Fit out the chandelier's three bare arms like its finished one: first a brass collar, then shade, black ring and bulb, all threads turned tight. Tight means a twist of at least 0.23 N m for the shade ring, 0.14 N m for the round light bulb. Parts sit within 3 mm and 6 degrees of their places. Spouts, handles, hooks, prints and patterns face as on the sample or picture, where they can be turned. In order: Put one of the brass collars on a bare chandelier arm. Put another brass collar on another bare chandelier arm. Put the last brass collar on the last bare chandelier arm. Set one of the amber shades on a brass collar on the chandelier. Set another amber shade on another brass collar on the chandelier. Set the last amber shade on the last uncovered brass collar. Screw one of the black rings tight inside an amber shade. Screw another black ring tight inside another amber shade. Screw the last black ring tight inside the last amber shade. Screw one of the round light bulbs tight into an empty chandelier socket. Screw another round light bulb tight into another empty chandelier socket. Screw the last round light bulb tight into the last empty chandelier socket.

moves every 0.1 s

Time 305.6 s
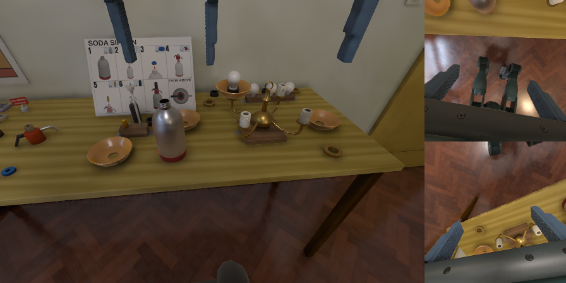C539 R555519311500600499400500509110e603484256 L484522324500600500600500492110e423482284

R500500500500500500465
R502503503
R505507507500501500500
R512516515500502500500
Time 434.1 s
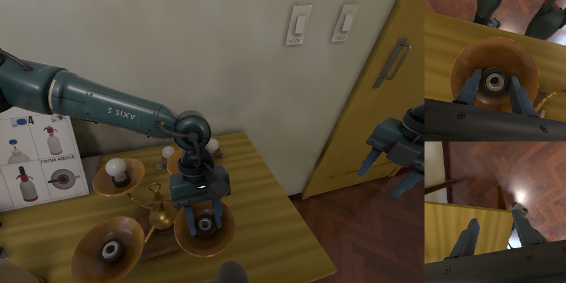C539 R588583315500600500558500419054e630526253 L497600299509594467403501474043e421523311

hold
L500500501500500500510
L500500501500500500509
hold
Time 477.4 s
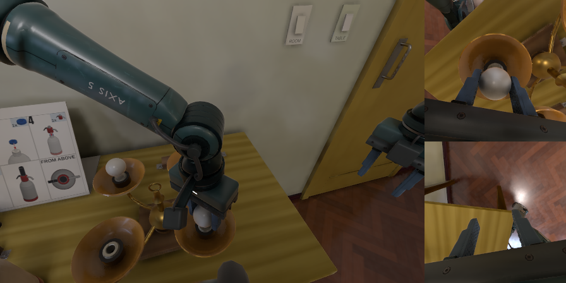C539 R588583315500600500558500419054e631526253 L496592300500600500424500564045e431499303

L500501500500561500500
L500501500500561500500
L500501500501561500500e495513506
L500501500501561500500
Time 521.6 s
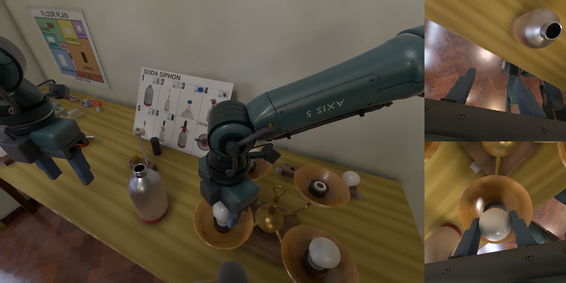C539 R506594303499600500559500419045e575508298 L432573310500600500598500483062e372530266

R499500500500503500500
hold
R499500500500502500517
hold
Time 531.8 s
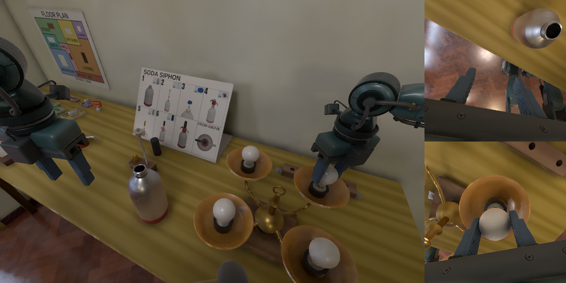C539 R568592326500600500599500513045e621529273 L432574310500600501598500483062e372530266

R499501501501560501500
R499501501501561501500
R499501501500561501500e499496500
R499501501500560501500
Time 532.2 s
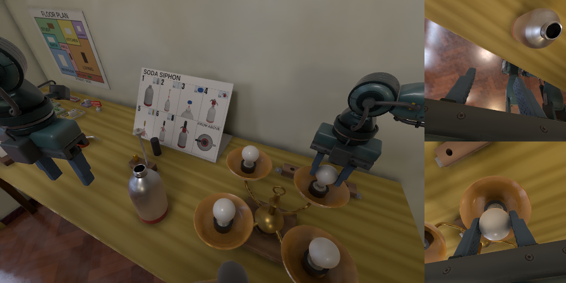C539 R568592326500600500573500432045e621527273 L432573310500600500598500483062e372530266

R499501501501560501500
R499501501501560501500
R499501501501560502500e500497499
R499501501501561502500
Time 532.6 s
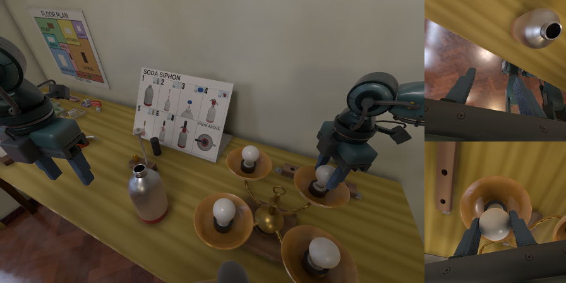C539 R568592326501600500495500400045e620526273 L432573310500600501598500483062e372530266

R499501501501557502500
R499501501501536501500
R499501501501514501500
hold
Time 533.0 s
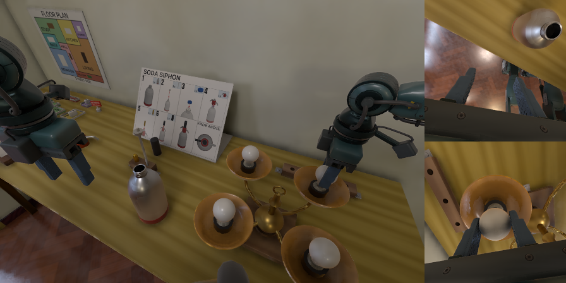C539 R568592326500600499453500412045e620526273 L432573310500600501598500483062e372530266

hold
R500501501501499500509
hold
R500501500
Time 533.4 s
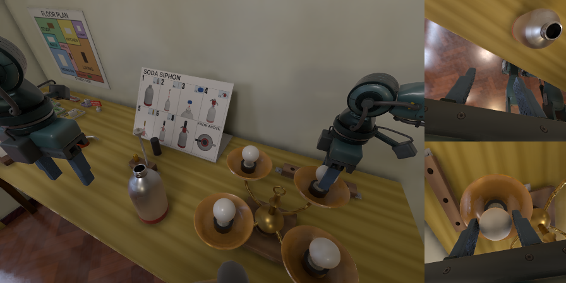C539 R568593326500600500453500412054e621526273 L432573310500600500598500483062e372530266

hold
R500500500500496500500
R500500500500475500500e500497499
R500500500500452499500
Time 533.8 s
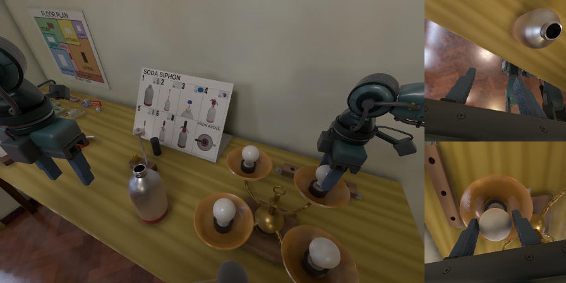C539 R568593326500600500476500403054e621526273 L432573310500600500598500483062e372530266

R500499500500441499500
R500500500500439499500
R500500500500439499500
R500500500500438499500e500501500
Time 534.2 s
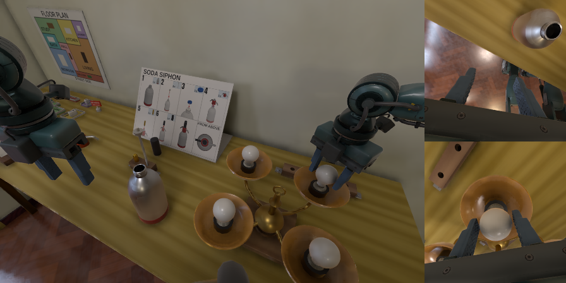C539 R568593326500600500560500420054e621527273 L432573310500600500598500483062e372530266

R500500500500438499500
R500500500500439499500
R501500500500439499500
R501500500500438499500e500500500
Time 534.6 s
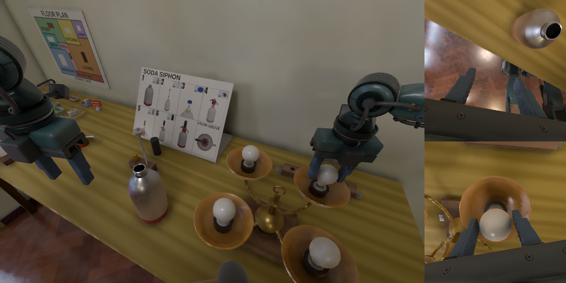C539 R568592326500600501599500486054e621528273 L432573310500600500598500483062e372530266

R500500500500438499500
R499500500500439499500
R500500500499439499500
R500500500499438499500
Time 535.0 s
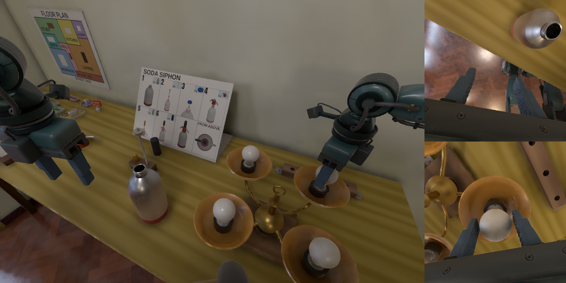C539 R568593326500600500565500576054e621529273 L432573310500600500598500483062e372530266

R500500500500438500500e500501500
R501500500500439500500
R501500500500439499500
R500500500500438499500
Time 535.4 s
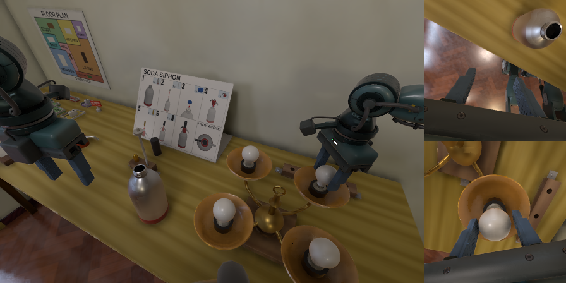C539 R568593326500600500481500598054e622531273 L432573310500600500598500483062e372530266

R500500500500438499500e500500500
R500500500500438499500
R500500500500438499500
R500500500500439499500
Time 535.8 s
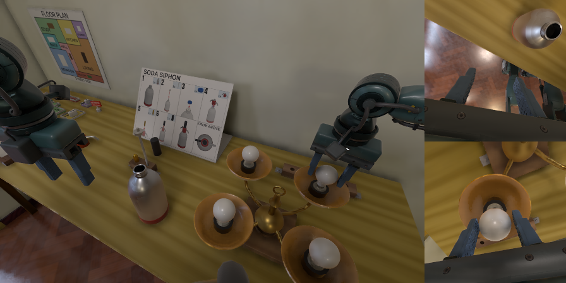C539 R568593326500600501411500546054e622531273 L432574310500600500598500483062e372530266

R500500500500439499500e500501500
R500500500500439499500
R500500500500438499500
R500500500499442499490e500499500
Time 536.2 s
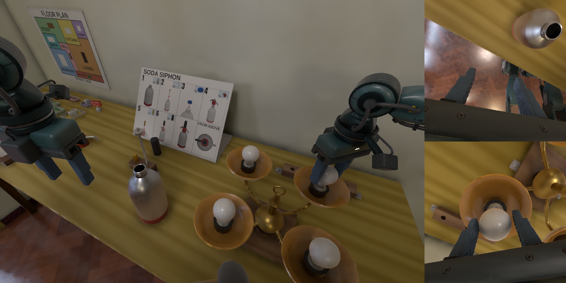C539 R568593326500600501408500460054e622532273 L432573310500600500598500483062e372530266

R500500500499463499500
R500500500500486500500
R500500500500498500497
R500500500500504500500
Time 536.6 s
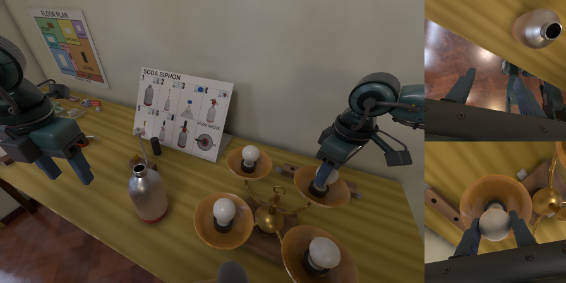C539 R568592326500600500420500441045e622532273 L432573310500600500598500483062e372530266

R500500500500525500500
R500500500500547501500
R500500500500559501500
R500500500500561501500e500498500
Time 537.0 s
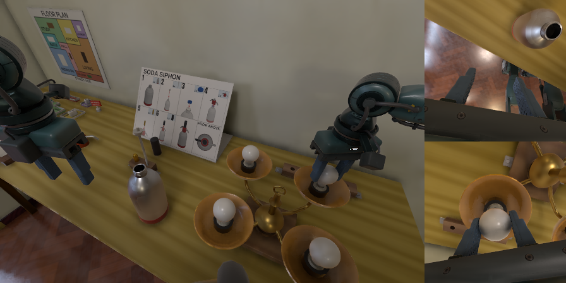C539 R568592326500600500400500504045e622532273 L432573310500600500598500483062e372530266

R500500500500561501500
R500500500500561501500
R500500500501561502500e500496498
R500500500501561502500
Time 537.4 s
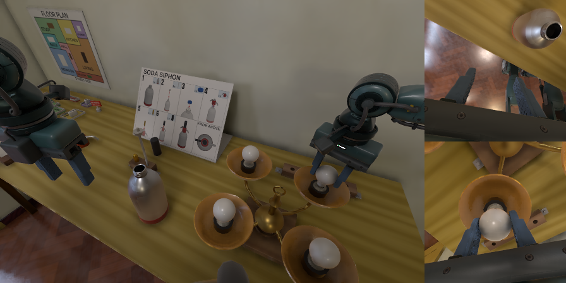C539 R568592326501600500440501580045e621530273 L432573310500600500598500483062e372529266

R499500501501561502500
R499500501501561502500
R500500501501561501500
R500500501501561501500e501496498
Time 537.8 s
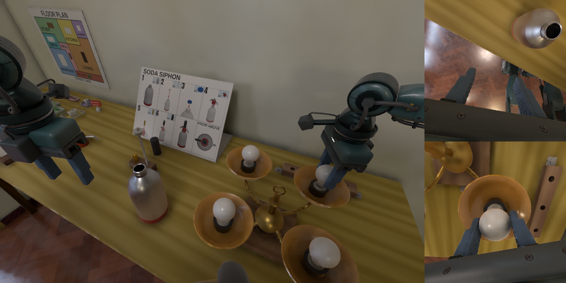C539 R568593326500600499524501597045e621530273 L432573310500600501598500483062e372530266

R500500501501560501500
R500500501501560501500
R500500501501561500500
R500500501501561500500e500496499
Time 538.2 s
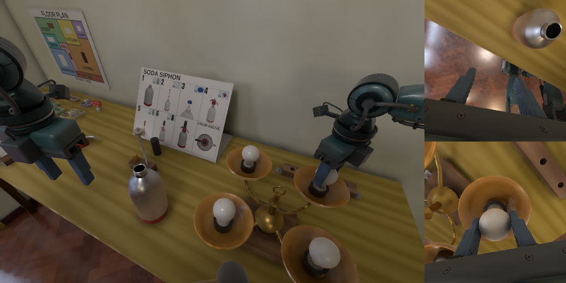C539 R568593326500600500590500543045e621530273 L432573310500600500598500483062e372530266

R500500501501561501500
R500500501501561501500
R500500501501561501500e499496500
R500500501500561501500
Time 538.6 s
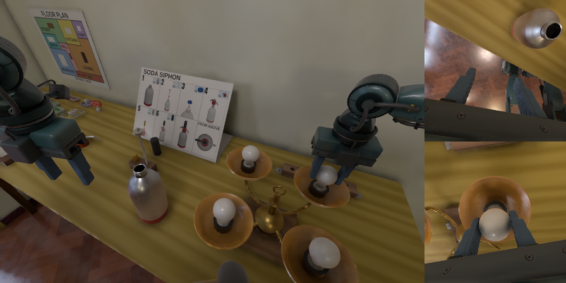C539 R568593326500600500594500467045e621528273 L432573310500600500598500483062e372530266

R500500501500561501500
R500500501501561501500
R500500501501561501500e500497499
R500500501501561501500
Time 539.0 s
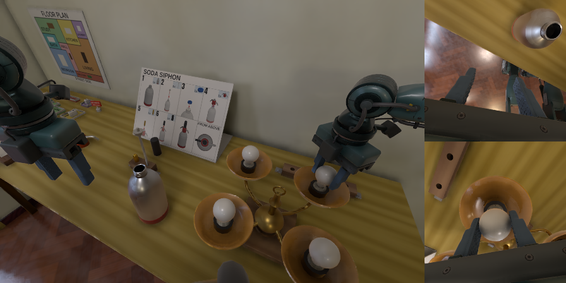C539 R568593326501600499524499403045e621527273 L432573310500600500598500483062e372530266

R500500501501561502500
R500500501501557501500e500497499
R500500501501536501500
hold
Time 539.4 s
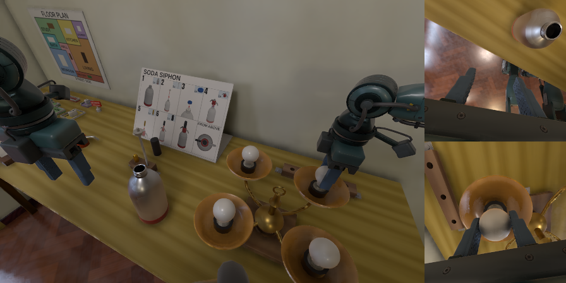C539 R568593326500600499460499408045e620526273 L432573310500600501598500483062e372530266

R500500501501502500500
hold
hold
R500500501501499500509
hold
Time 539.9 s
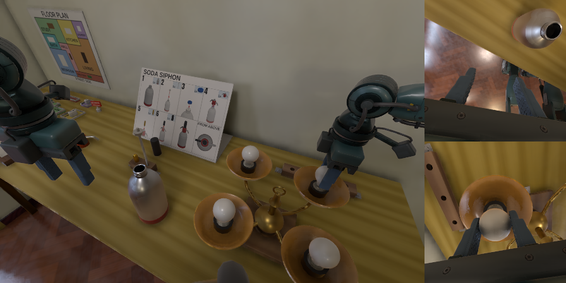C539 R568593326500600500459499409045e620526273 L432573310500600500598500483062e372530266

hold
hold
R500500499500496500500
R500500499500475500500
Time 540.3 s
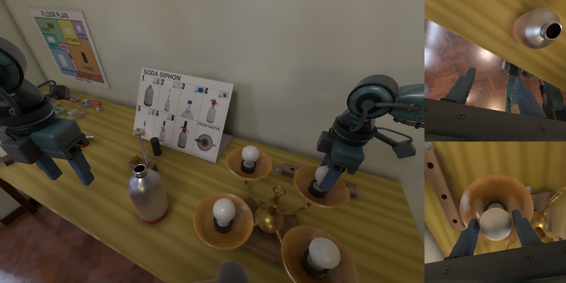C539 R568593326500600500460500408054e621526273 L432573310500600500598500483062e372530266

R500500500500453499500
R500500500500441499500e500501500
R500500500500439499500
R500500500500439499500
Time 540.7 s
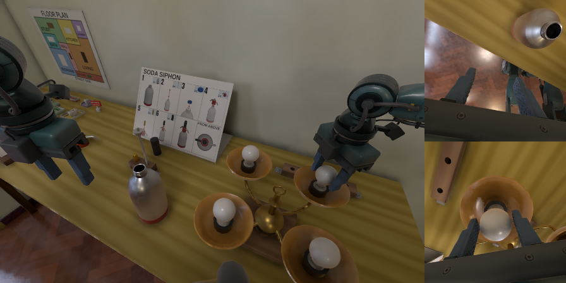C539 R568593326500600500537500407054e621527273 L432573310500600500598500483062e372530266

R500500500500439499500
R500500500500438500500e501501499
R500500500500438500500
R501500500500439499500
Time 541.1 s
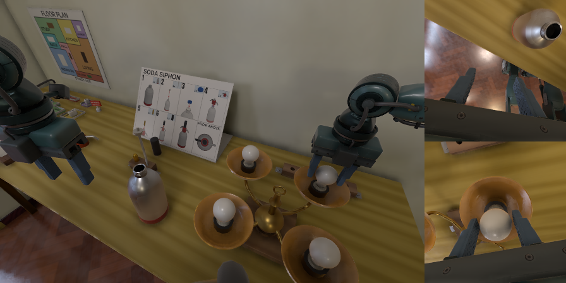C539 R568593326500600500596500471054e621528273 L432573310500600500598500483062e372530266

R501501500500439499500
R500500500500439499500e501500499
R500500500500439499500
R499500500500438500500
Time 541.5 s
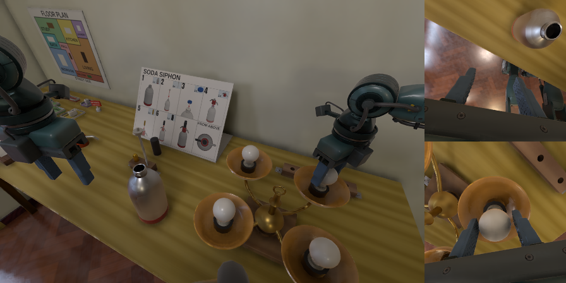C539 R568593326500600500583500556054e621529273 L432573310500600500598500483062e372530266

R500500500500438500500
R500500500500439499500e501499499
R500500500500439499500
R499500500500438499500
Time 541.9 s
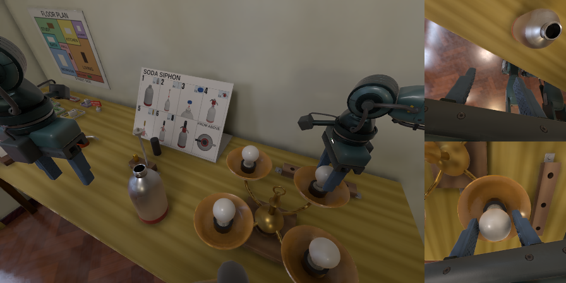C539 R568593326500600500508500600054e621530273 L432573310500600501598500483062e372530266

R500500500500439499500
R501500500500439499500
R500500500500439499500e500500500
R500500500500438499500
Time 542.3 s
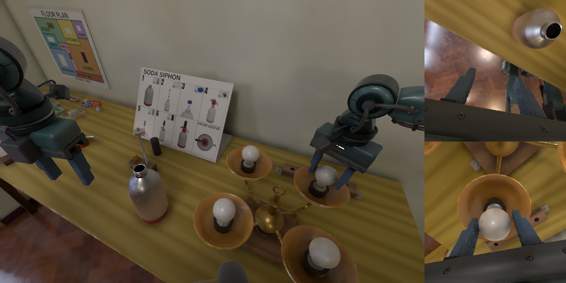C539 R568593326500600501428500569054e622531273 L432573310500600500598500483062e372530266

R500500500500438499500
R500500500499439499500
R500500500499439499500e500499500
R500500500500439499500
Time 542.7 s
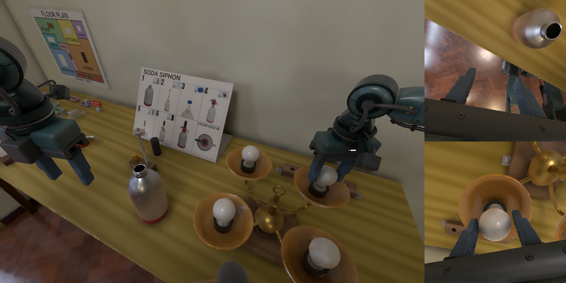C539 R568593326500600500401500487054e622532273 L432573310500600500598500483062e372530266

R500500500500443500490
R500500500500463500500
hold
hold
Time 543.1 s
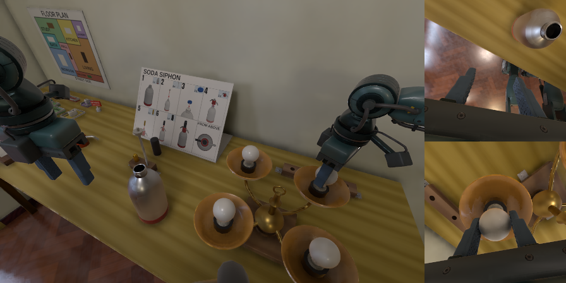C539 R568593326500600500423500437045e622533273 L432573310500600500598500483062e372530266

R500500500500504500500
R500500500500525500500
R500500500500547500500e499497501
R500500500500558500500
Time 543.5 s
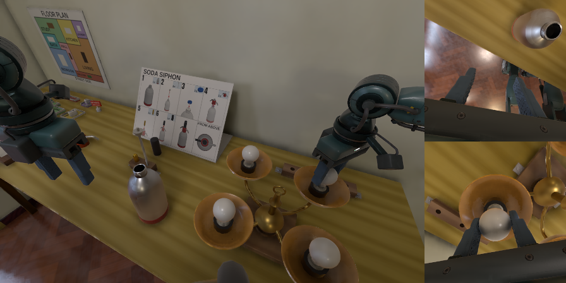C539 R568593326500600500406500467045e622532273 L432573310500600501598500483062e372530266

R500500500500560501500
R500500500500561501500e500496499
R500500500500561501500
R500500500500561501500
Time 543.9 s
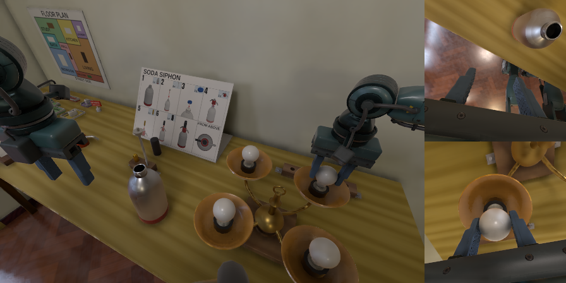C539 R568593326501600500414501552045e621531273 L432573310500600500598500483062e372530266

R500500500501561502500
R499500500501561502500e501498498
R499500500501561501500
R499500501501561501500
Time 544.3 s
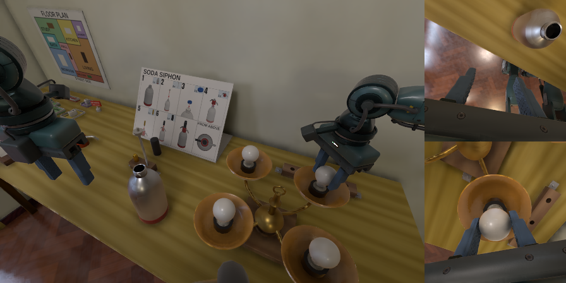C539 R568593326500600500486500599045e621530273 L432573310500600501598500483062e372530266

R499500501501561501500e500496499
R499500501501561501500
R500500501501560501500
R499500501501560501500
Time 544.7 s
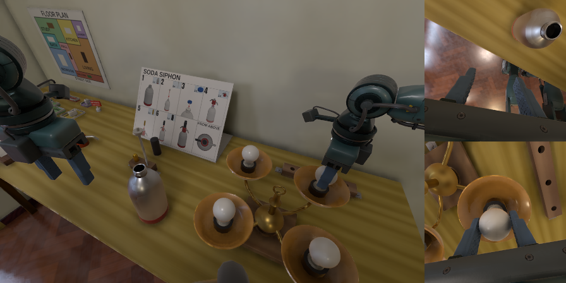C539 R568593326501600500559500581045e621529273 L432573310500600500598500483062e372530266

R499500501501561501500
R499500501501561501500e500496499
R500500501501561501500
R500500501501561501500
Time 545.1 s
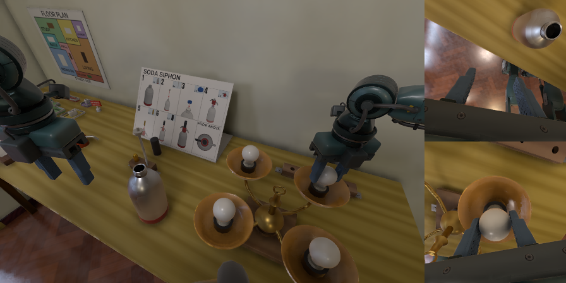C539 R568593326501600500600499494045e621528273 L432573310500600501598500483062e372530266

R500500501501561501500
R500500501501561502500e500496499
R500500501501561502500
R500500501500561502500
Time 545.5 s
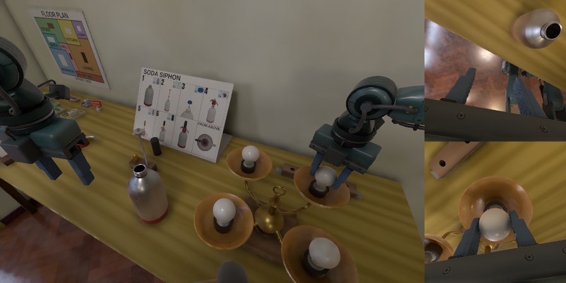C539 R568594326501600500559500419045e621528273 L432573310500600501598500483062e372530266

R500500501501561502500
R500500501501561501500e500497499
R500500501501557501500
R500500501501536501500
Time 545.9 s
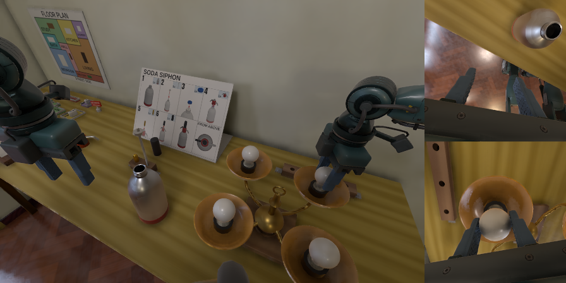C539 R568594326500600500476500403045e621527273 L432573310500600500598500483062e372530266

R500500501501514501500
hold
hold
R500500500500499500509
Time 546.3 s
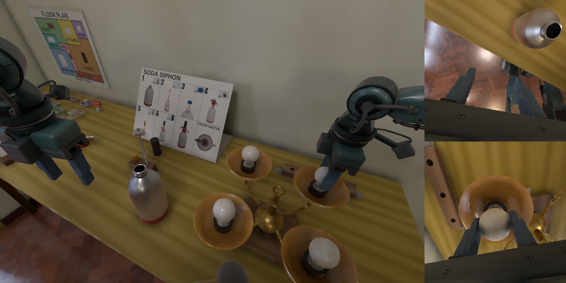C539 R568594326500600500464500407045e621527273 L432573310500600500598500483062e372530266

hold
hold
hold
R500500500500496500500
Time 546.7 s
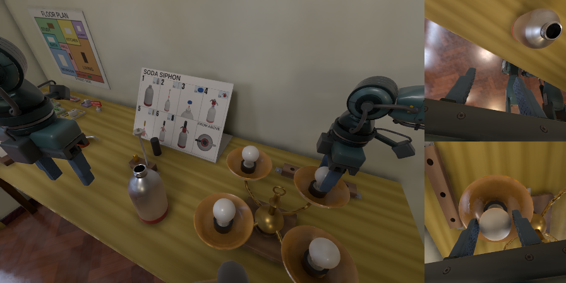C539 R568594326500600500465500406054e621527273 L432573310500600500598500483062e372530266

R500500500500476499500
R500500500500453499500e500500500
R500501500500441499500
R500500500500439499500
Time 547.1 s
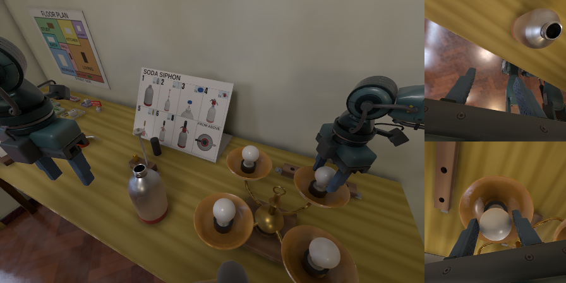C539 R568594326500600500520500402054e621527273 L432573310500600500598500483062e372530266

R500500500500439499500e501501499
R500500500500439500500
R500500500500439500500
R501500500500440499500
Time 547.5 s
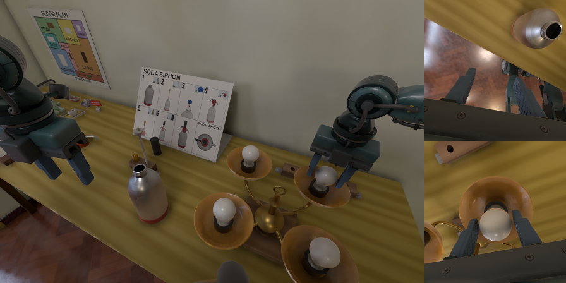C539 R568594326500600500589500454054e621528273 L432573310500600500598500483062e372530266

R500500500500440499500e500499500
R500500500500439499500
R500500500500439499500
R500501500500439499500
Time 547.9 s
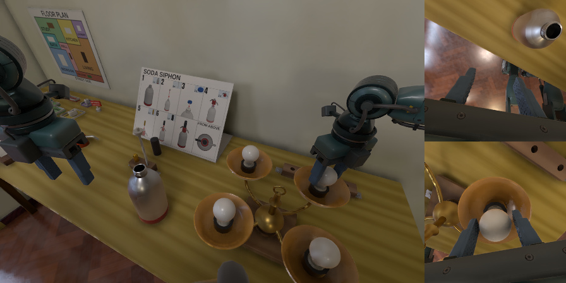C539 R568594326500600500596500529054e621529273 L432573310500600501598500483062e372530266

R500500500500439500500
R500500500500439500500e501500499
R500500500500439499500
R500500500500439499500
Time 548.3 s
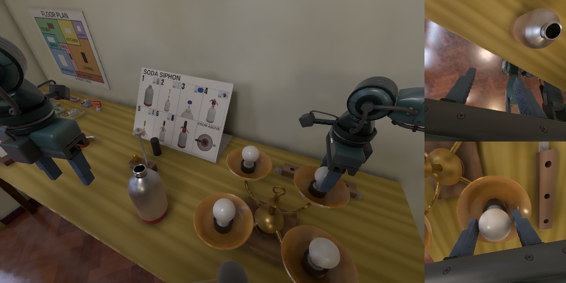C539 R568594326500600500538500592054e621530273 L432573310500600501598500483062e372530266

R500500500500439499500
R500500500500439499500e500501500
R500500500500439499500
R500500500500440499500
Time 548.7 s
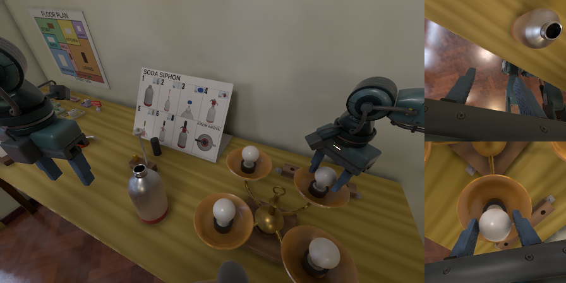C539 R568594326500600501443500582054e622531273 L432574310500600500598500483062e372530266

R500500500500440499500
R500500500499439499500e500500500
R500500500499439499500
R500499500500439499500
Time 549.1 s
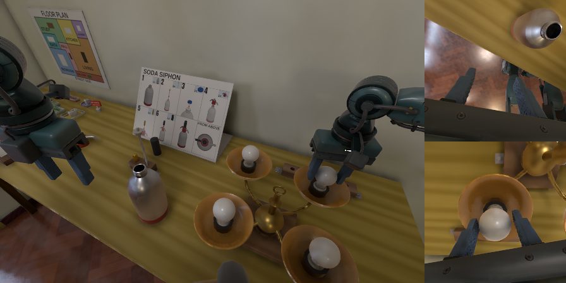C539 R568594326500600500400500508054e622532273 L432573310500600500598500483062e372530266

R500500500500439500500e500500500
R500500500500443500489
R500500500500464499500
R500500500500486499500
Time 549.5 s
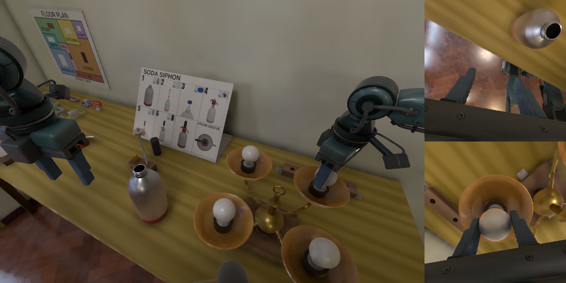C539 R568594326500600500422500438045e622532273 L432573310500600501598500483062e372530266

hold
R500500501500504500500
R500500501500524500500
R500500500500545501500
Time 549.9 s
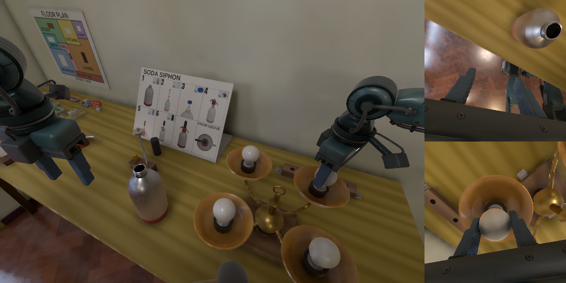C539 R568594326500600500415500447045e622533273 L432573310500600500598500483062e372530266

R500500500501556501500e500497499
R500500500500558501500
R500500500500558501500
R500500500500558501500
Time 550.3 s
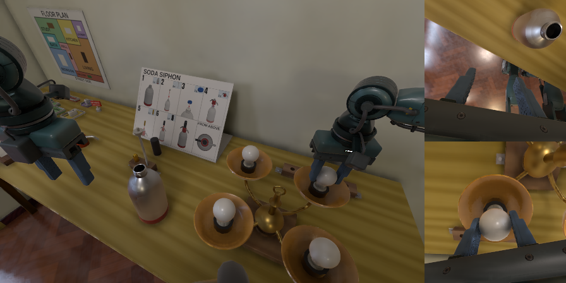C539 R568594326501600500404500526045e622532273 L432573310500600500598500483062e372530266

R500500501500558501500e500498500
R500500501500558502500
R500500501501558502500
R500500501501558501500e501497498
